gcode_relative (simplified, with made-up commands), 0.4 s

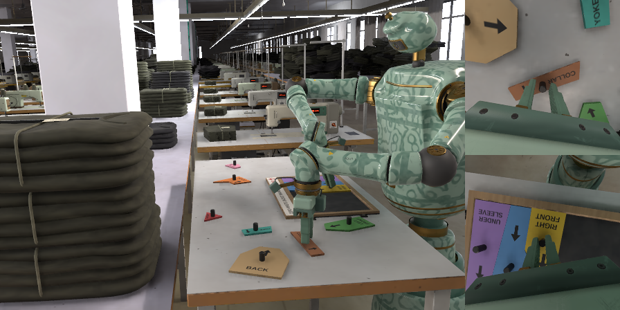R 310 -136 26, -34 -9 -94, -27 96 0, 13. L 549 272 20, 0 -1 -100, -55 -84 0, 28. Base. Camera 924 1279 491, -17 -96 -23, -98 19 -3

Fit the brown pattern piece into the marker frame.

T1 G91 G1 X0.3 Y0.0 Z2.4 A0.0 B0.0 C0.0 S27.5
T2 G91 G1 X0.2 Y0.2 Z3.1 A0.0 B0.0 C0.0 S0.0
